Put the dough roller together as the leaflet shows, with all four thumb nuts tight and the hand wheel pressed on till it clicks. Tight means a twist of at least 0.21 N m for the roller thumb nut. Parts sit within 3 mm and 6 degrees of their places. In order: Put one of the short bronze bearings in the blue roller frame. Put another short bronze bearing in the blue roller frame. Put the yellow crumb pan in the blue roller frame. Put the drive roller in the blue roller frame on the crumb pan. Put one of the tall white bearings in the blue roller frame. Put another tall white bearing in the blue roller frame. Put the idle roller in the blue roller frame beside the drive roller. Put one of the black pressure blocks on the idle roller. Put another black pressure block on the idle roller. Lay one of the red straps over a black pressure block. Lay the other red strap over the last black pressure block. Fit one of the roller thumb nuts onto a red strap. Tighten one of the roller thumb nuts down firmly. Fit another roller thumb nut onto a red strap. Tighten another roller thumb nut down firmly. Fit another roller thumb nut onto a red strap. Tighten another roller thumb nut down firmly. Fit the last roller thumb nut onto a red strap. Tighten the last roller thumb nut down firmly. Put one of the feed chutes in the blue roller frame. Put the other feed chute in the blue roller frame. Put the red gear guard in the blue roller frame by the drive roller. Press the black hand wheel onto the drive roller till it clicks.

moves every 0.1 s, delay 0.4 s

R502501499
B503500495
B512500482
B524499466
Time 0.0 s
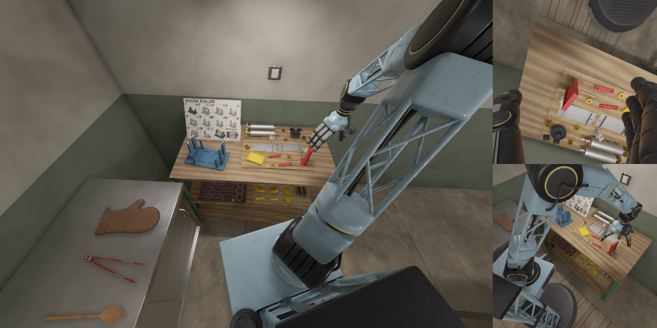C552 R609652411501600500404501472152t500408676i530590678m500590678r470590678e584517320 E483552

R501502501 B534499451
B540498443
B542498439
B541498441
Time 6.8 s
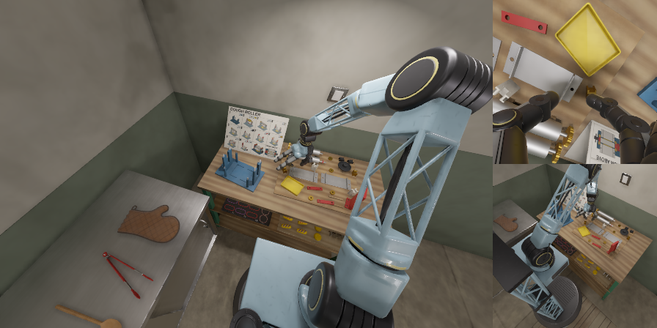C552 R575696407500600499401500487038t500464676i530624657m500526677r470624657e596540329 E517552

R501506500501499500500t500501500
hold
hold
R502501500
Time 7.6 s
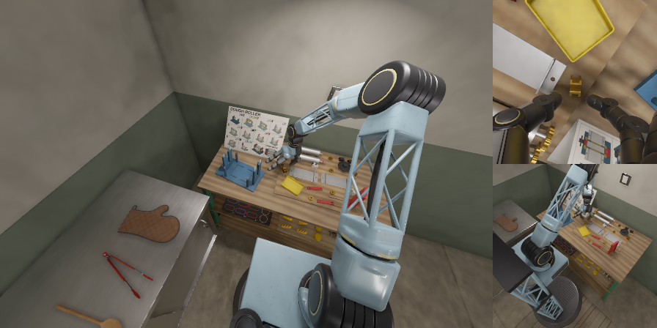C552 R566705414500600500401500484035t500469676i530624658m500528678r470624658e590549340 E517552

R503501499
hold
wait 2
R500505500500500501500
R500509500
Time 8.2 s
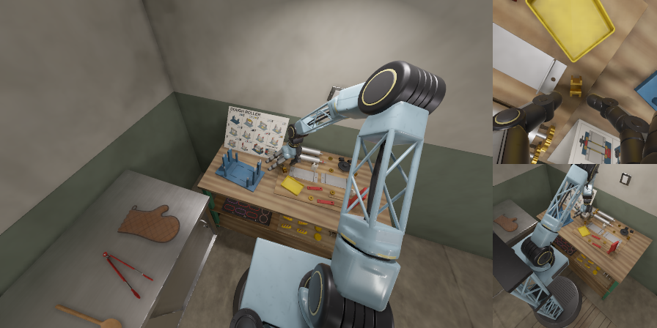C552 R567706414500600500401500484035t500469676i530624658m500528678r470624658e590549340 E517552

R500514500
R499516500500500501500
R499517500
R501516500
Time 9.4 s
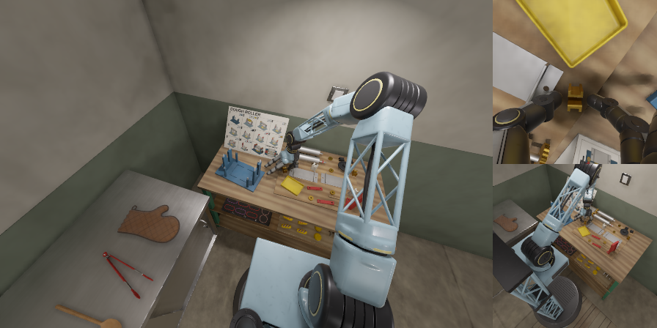C552 R566718414499600500401499484035t500469676i530624658m500528678r470624658e591557345 E517552

R501501499t500502500m500499500
Rt500505500m500496500
Rt500505500
Rt500505500m500496500
Rt500505500m500496500
Rt500505500m500496500
Rt500505500m500496500
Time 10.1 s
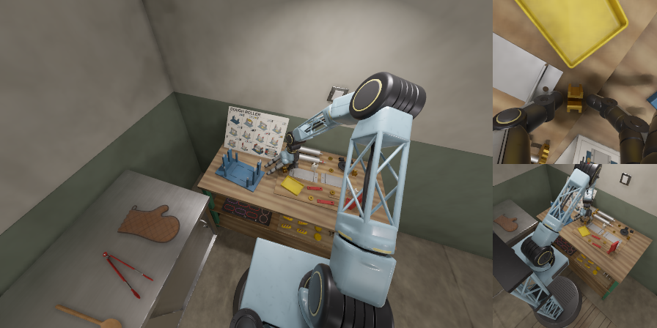C552 R566718414499600500401499484030t500472676i530624658m500526678r470624658e591557345 E517552

Rt500505500m500496500
Rt500505500m500496500
Rt500501500m500499500
Rt500504498i500499500m500494498r500499500
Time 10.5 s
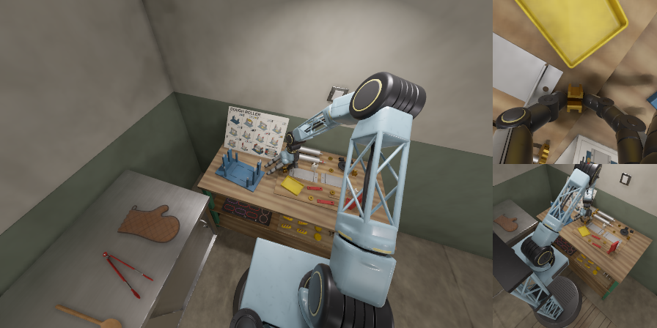C552 R566718414499600500401499484020t500478676i530624658m500521678r470624658e591557345 E517552

Rt500507497i500496504m500489496r500496504
R501500500t500510496i500492506m500486494r500492506
R501494500i500492506r500492506
R500485500500501500500i500492506m500486495r500492506
R500472500500504501500t500509497i500492505r500492505
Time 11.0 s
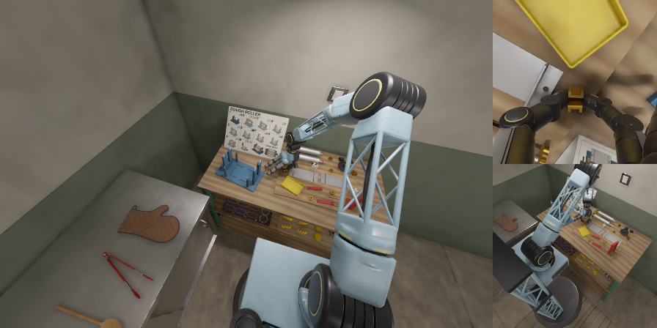C552 R566718414499600500401499484015t500480676i530622660m500519678r470622660e591557345 E517552

R499460499500507501500i500492505r500492505
R496448498500510500500i500492505r500492505
R490442496499512500500i500492505r500492505
R482441493499513500500
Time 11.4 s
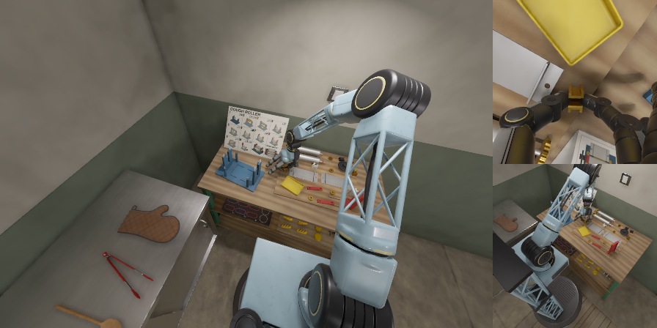C552 R565713414499600500401499486013t500481676i530612667m500517677r470612667e591555344 E517552

R476444490499513500500
R467450486499513500500
R459457483499512500500
R452466481499512500500
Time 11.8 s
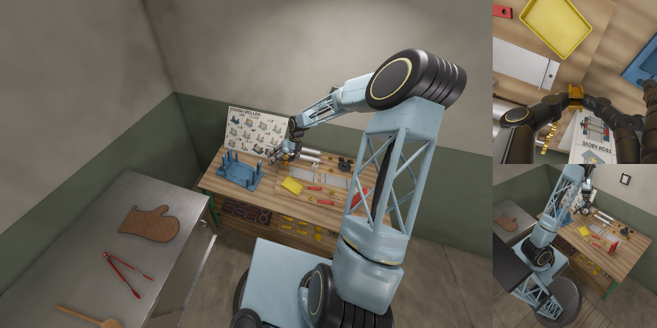C552 R562691413498600500400498501013t500482676i530602673m500517677r470602673e588542334 E517552

R447474479499512500500
R444485478499514500500
R445496478499515500500
R456513483499514500500
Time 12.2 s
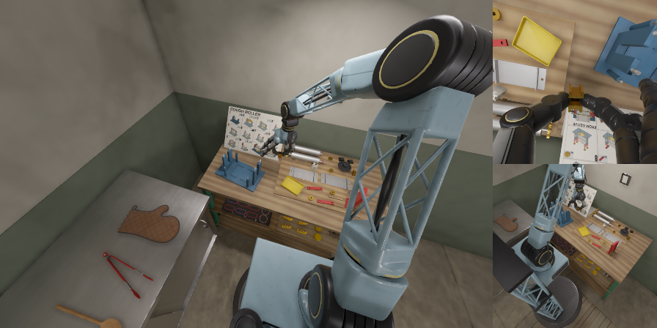C552 R547670407499600501402499520013t500482676i530600675m500517677r470600675e578528321 E517552

R471528487499511501500
R487530494500507501500
R497523498500504501500
R501513499
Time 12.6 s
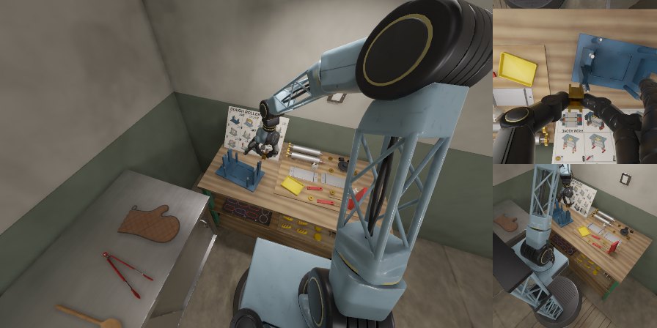C552 R523665398499600500408499540013t500482676i530600675m500518677r470600675e564522315 E517552

R501507499
hold
hold
R502500500
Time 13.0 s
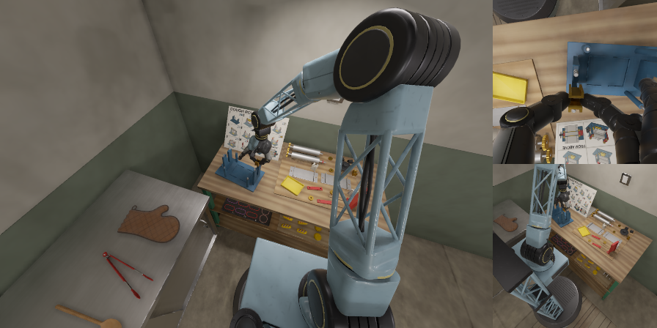C552 R517676396499600500413499549013t500482676i530600675m500518677r470600675e558525320 E517552

hold
hold
hold
R502501499501500501500
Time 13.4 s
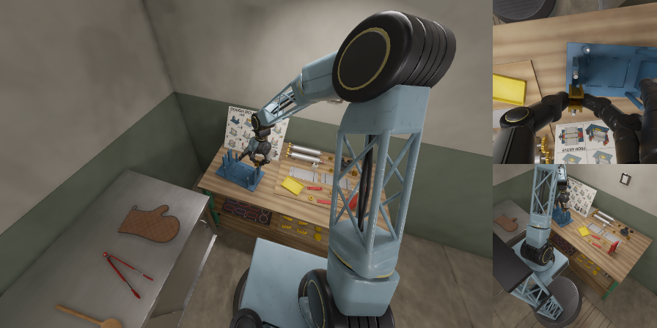C552 R517677396499600500413499549013t500482676i530600675m500518677r470600675e558526321 E517552

R502503499502500502500
R502504499
R502505499501500502500
R502506500
R502506500
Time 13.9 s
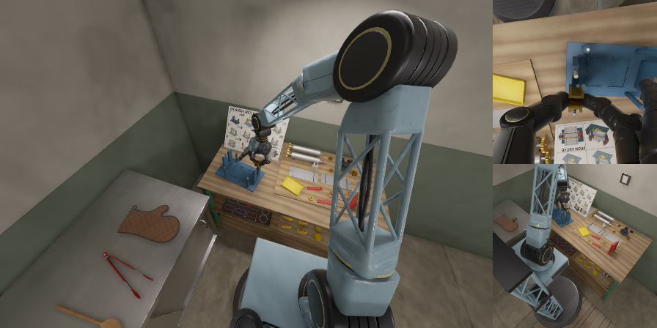C552 R517678396498600501413498549013t500482676i530600675m500518677r470600675e559526321 E517552

R501506499500500501500
R501505499
R502504499
hold
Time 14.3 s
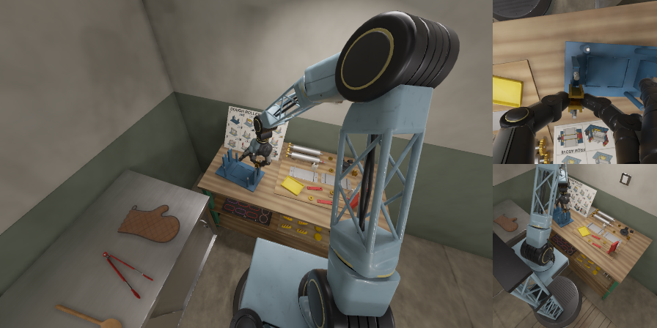C552 R517679396496600502413495549013t500482676i530600675m500518677r470600675e560526321 E517552

hold
R501501500
R501505500
R501511500
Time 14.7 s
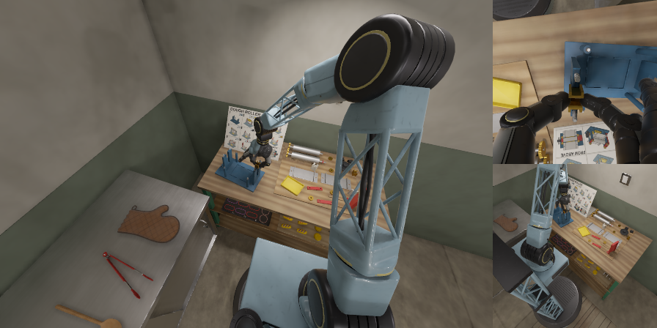C552 R517681396495600502413495549012t500482676i530600675m500518677r470600675e560527322 E517552

R501520500
R502527500
R502533499
R502533500
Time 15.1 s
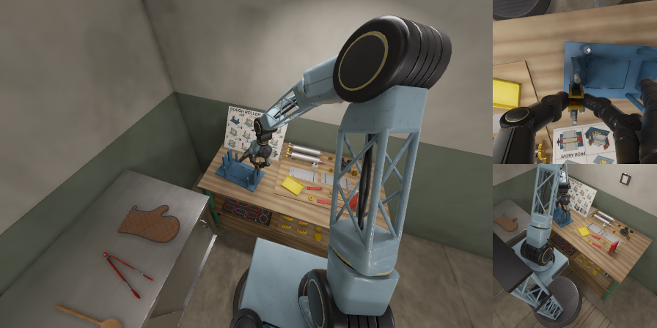C552 R517683396495600502413495549012t500482676i530600675m500518677r470600675e560528323 E517552

R501530500
R501524500
R501516499
R502510499
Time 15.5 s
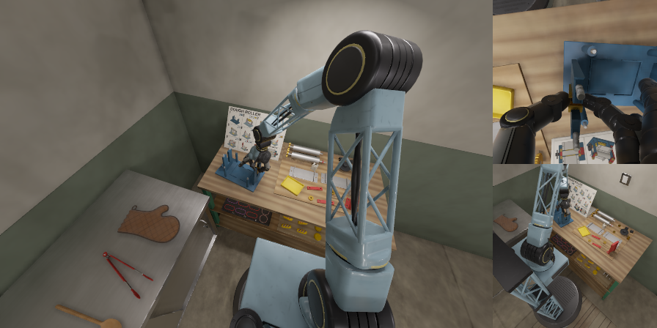C552 R518695396495600502413495549012t500482676i530600675m500518677r470600675e559533329 E517552

R501505499
R501503500
R501502500
hold
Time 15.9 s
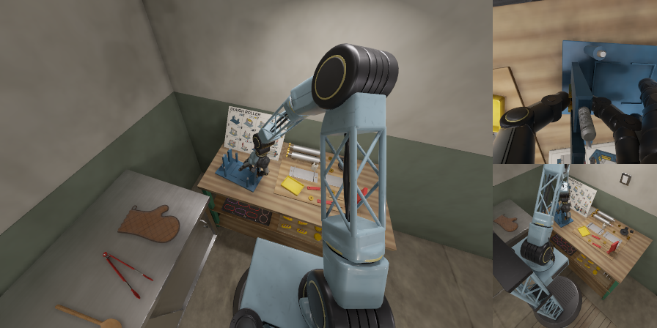C552 R517704396495600502413495549012t500482676i530600675m500517677r470600675e557539335 E517552

hold
Rt500507497m500490496
Rt500502499m500497499
R501499500t500499500m500501500
R501498500
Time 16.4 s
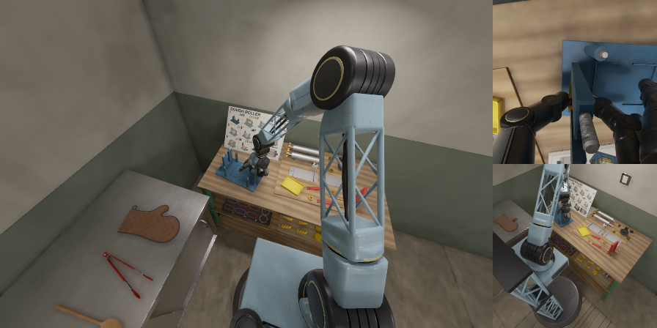C552 R517705396495600502413495549013t500482676i530600675m500518677r470600675e556540336 E517552

R501493500t500499500
R501485500500501500500t500499500m500501500
R501471500500504500500t500497500m500503500
R501458500500507500500t500492500i500508495m500507500r500508495
R503445500499509500500t500490500i500514491m500510500r500514491
R506438499499511500500t500488500i500515490m500512500r500515490
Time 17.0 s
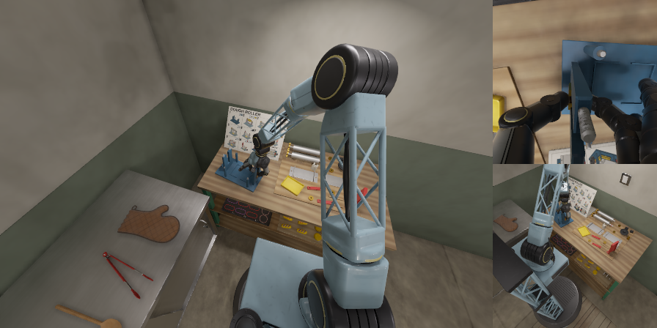C552 R517703396495600502413495549016t500480676i530600675m500519678r470600675e557539335 E517552

R514437497499513500500t500490500i500514490r500514490
R525442495499515500500i500512491r500512491
R541453493499517500500i500508493r500508493
R554467490498517500500i500505496r500505496
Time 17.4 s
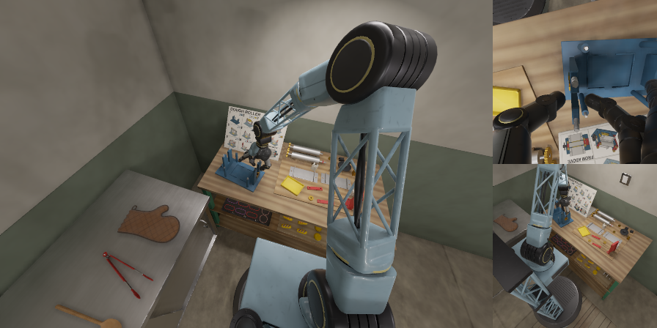C552 R517687396496600503418495557028t500474676i530607671m500525678r470606671e558529325 E517552

R562484489498515499500
R566498488498514499500
R566507488499513500500
R567511489499512500500
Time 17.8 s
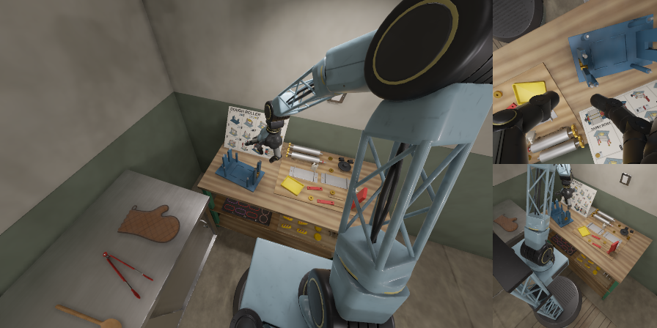C552 R530660394496600504434495575046t500464676i530623659m500534678r470623659e562517307 E517552

R567513491499511499500
R566514494499511499500
R566513497499511499500
R567513499499511499500
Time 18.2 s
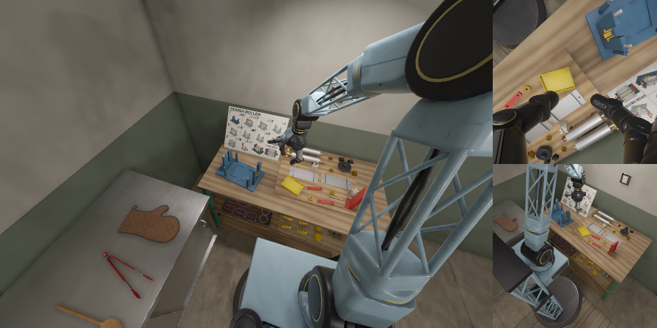C552 R557659388497600503451496587047t500464676i530625657m500534678r470625657e569513299 E517552

R567513502499511499500
R566512506500511500500
R566512509500512500500
R566512511500512499500
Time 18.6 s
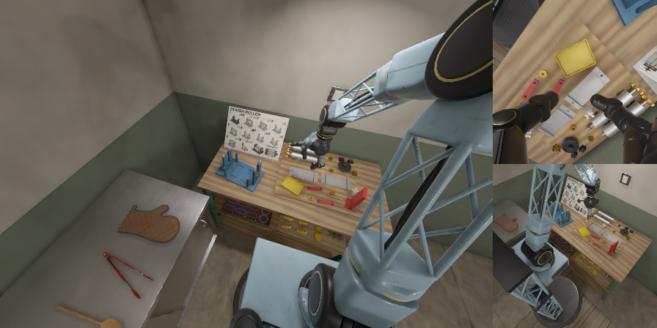C552 R586664386498600502466498594047t500464676i530625657m500534678r470625657e578515301 E517552

R565512514500512499500
R564512516500512499500
R565512518500512499500
R564512519500511499500
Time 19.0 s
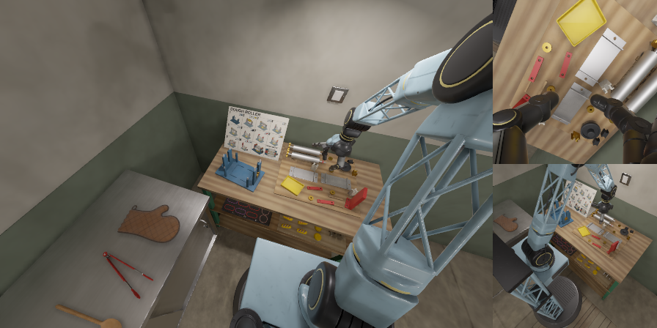C552 R614669389498600501483498599047t500464676i530625657m500534678r470625657e589520306 E517552

R563512520500511500500
R563513520500512500500
R563516520500514499500
R560520520500515499500
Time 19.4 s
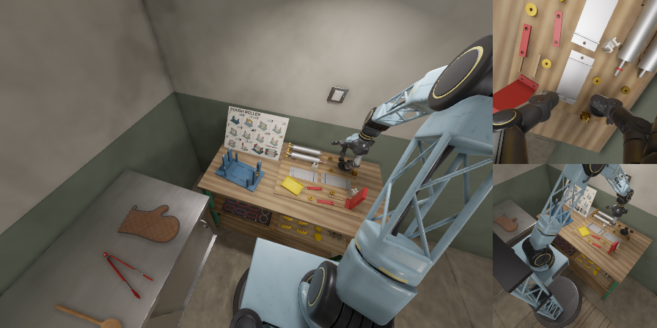C552 R641674395499600500501500600047t500464676i530625657m500534678r470625657e602530315 E517552

R552528518500513499500
R543535513500509499500
R525538508501505499500
R509537503501503499500
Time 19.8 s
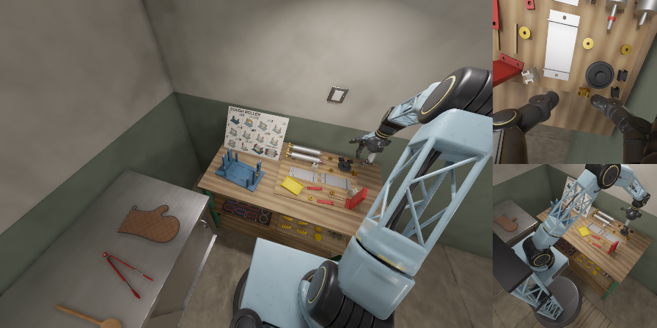C552 R668679404498600500520501598047t500464676i530625657m500534678r470625657e615545324 E517552

R500537501
R499536500
R500532500
R500524500
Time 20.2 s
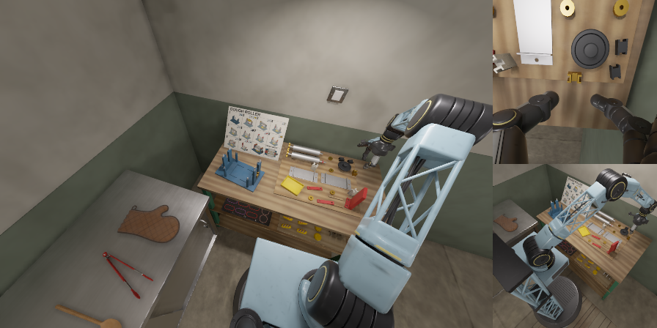C552 R683694408498600499532502595047t500464676i530625657m500534678r470625657e625563332 E517552

R500515500
R500508500
hold
hold
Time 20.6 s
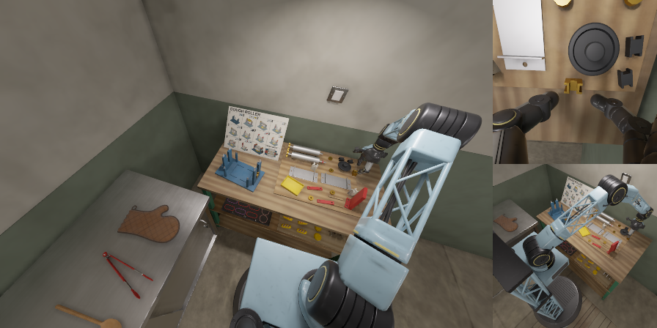C552 R683707408499600499533501594047t500464676i530625657m500534678r470625657e628571335 E517552

hold
hold
R501504498501499500500
R501508496502499499500
R501512496
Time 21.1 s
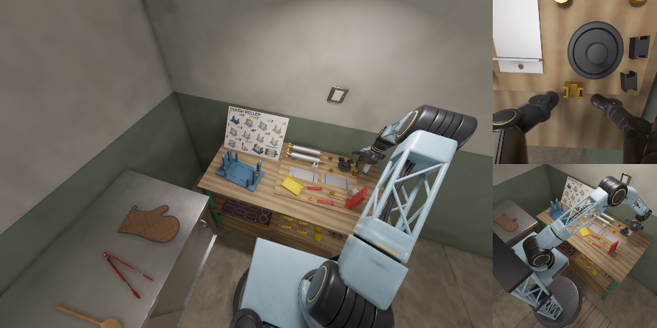C552 R683710408499600499533501595047t500464676i530625657m500534678r470625657e628573336 E517552

R501514499
R501515500
R501513500
R501508500
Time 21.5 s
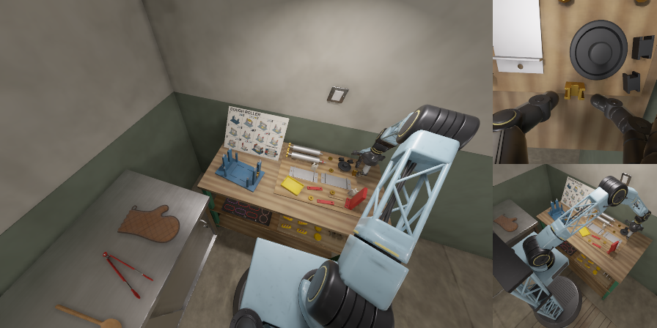C552 R682712407500600501532499595047t500464676i530625657m500534678r470625657e629572336 E517552

R501504500
hold
R501502500
hold
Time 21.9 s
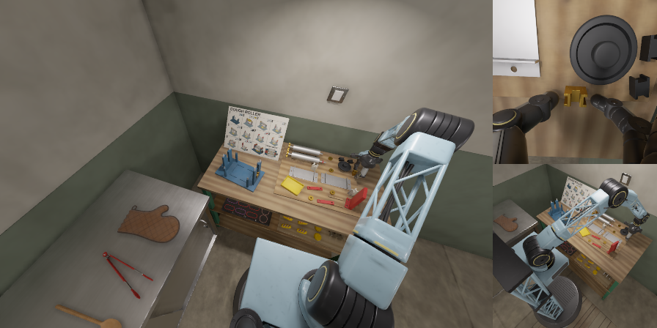C552 R682717407500600501532499595047t500464676i530625657m500534678r470625657e630575336 E517552

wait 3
Rt500503502m500497501
Rt500504501
Rt500505501
Rt500507500m500497501
Rt500507500m500496500
Rt500507500m500496500
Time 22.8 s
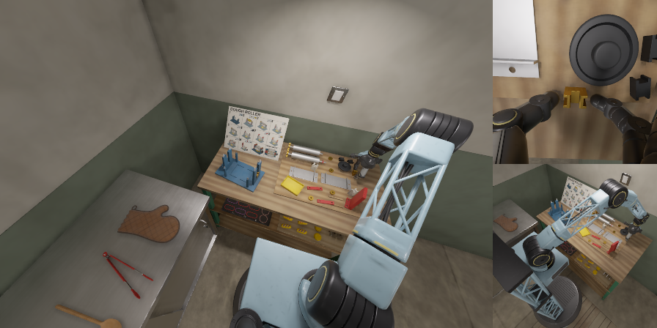C552 R683718407500600501532499595046t500464676i530625657m500534678r470625657e630576337 E517552

Rt500507499m500495499
Rt500508499m500495500
Rt500508499
hold
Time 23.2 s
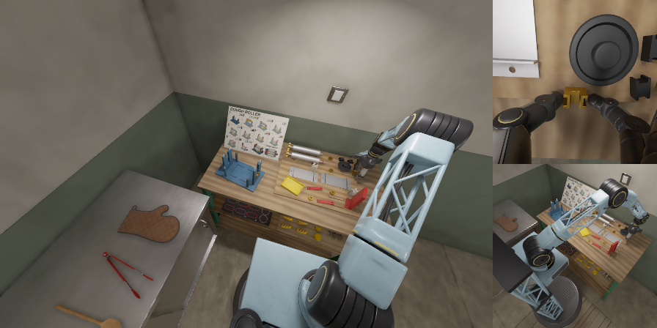C552 R683718407500600501532499595034t500472677i530625657m500529679r470625657e630576337 E517552

Rm500495499
hold
Rm500494498
hold
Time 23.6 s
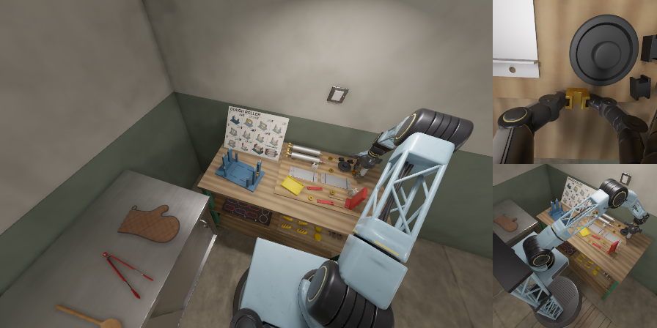C552 R682718407500600501532499595027t500477677i530625657m500527680r470625657e630576337 E517552

hold
R501502500
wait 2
R499498498
R497495495
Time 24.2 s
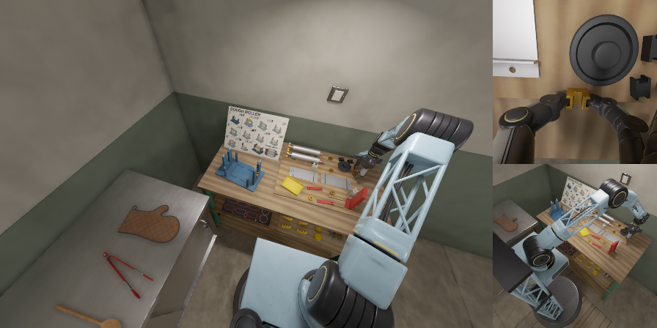C552 R682718407500600501532499595026t500478677i530625657m500528679r470625657e630576337 E517552

R494496487
R491499482
R492503484
R495505490
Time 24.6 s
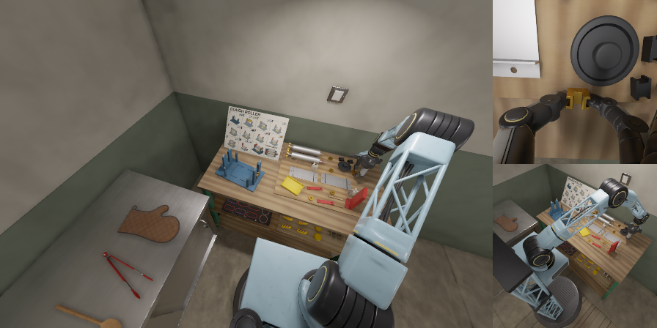C552 R682718407500600501532499595026t500478677i530625657m500528679r470625657e630575336 E517552

R498506495
R501505498
hold
hold
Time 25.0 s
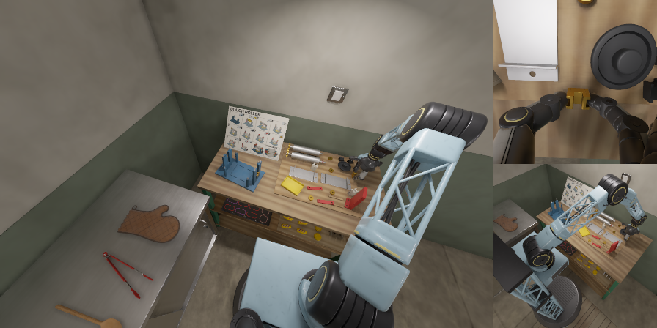C552 R678717401500600501532499595026t500478677i530625657m500528679r470625657e628570334 E517552

R501502500t500503499m500496499
Rt500501500m500498500
R501501500t500499500m500501500
R501500500
R501495500t500499500m500501500
R501489500500502500500t500499500m500501500
R501484500500513500500t500496500m500503500
R501483500500526501500t500492499m500505499
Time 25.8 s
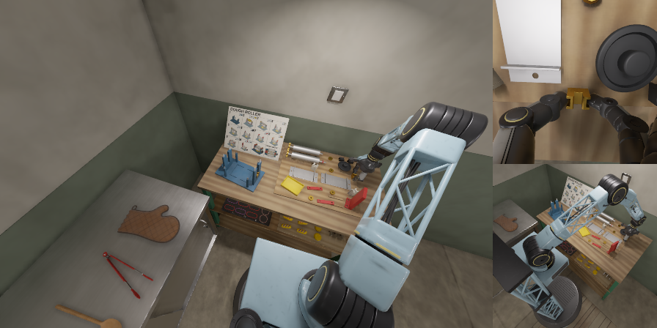C552 R678718400500600501532499595027t500478677i530625657m500529680r470625657e629570334 E517552

R501482500500536501500t500488499m500507499
R501480500499541500500m500505499
R500476501499544500500t500494499m500502499
R500476501499545500500m500499499
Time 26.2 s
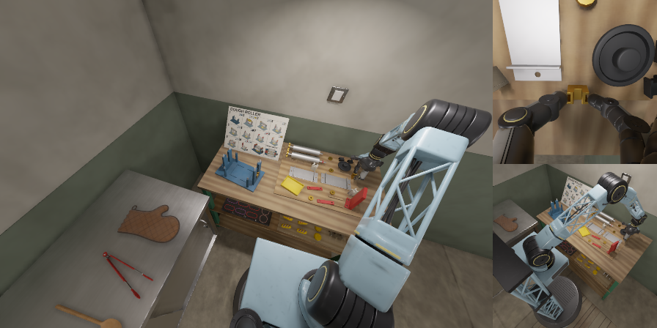C552 R678713400500600501539499592031t500476677i530625657m500530680r470625657e627567333 E517552

R500490500499544501500m500498500
R501505500500543501500m500497500
R501516500499540500500
R501518500499535500500
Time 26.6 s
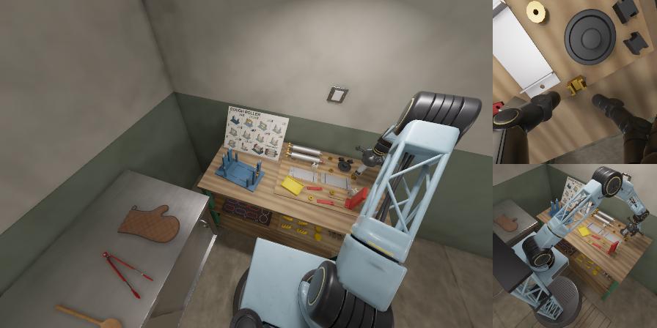C552 R678704400500600501584499554048t500465676i530625657m500536678r470625657e618562336 E517552

R500517500500524500500
R502514500500513500500
R502510499500505500500
R501507500
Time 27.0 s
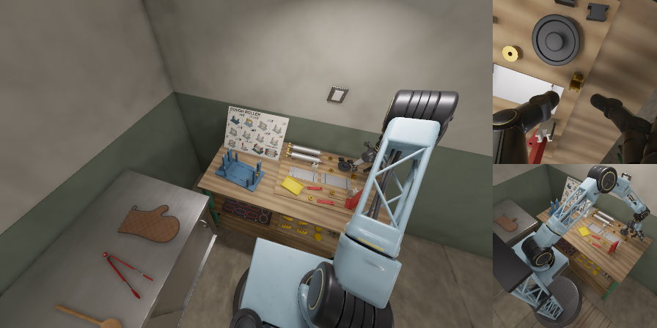C552 R677703400500600500600500493046t500465676i530625657m500534678r470625657e611563341 E517552

R500504500500500500500
hold
hold
Rt500504500m500496500
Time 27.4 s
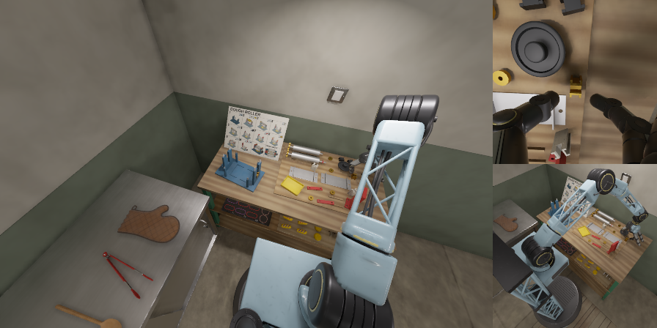C552 R678709400500600500595500468045t500465676i530625657m500533678r470625657e610568344 E517552

Rt500502500m500498500
Rt500505499i500498501m500493498r500498501
Rt500502500i500500499m500498500r500500499
Rt500502500i500500499m500498500r500500499
Rt500505499i500497503m500493499r500497503
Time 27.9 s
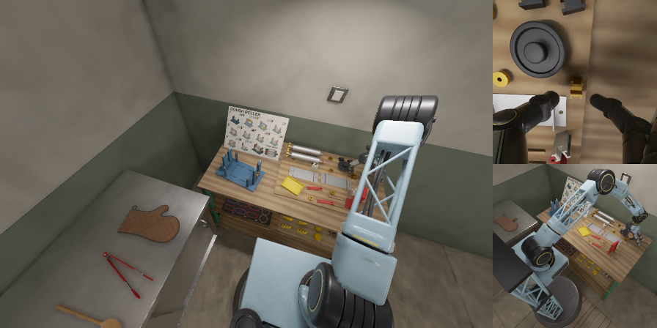C552 R677709400500600500595500468045t500465676i530625657m500533678r470625657e610568345 E517552

Rt500501500i500501500m500500501r500501500
Rt500504499i500499501m500495499r500499501
R502503500t500499501i500502498m500503501r500502498
R502507500501499499500
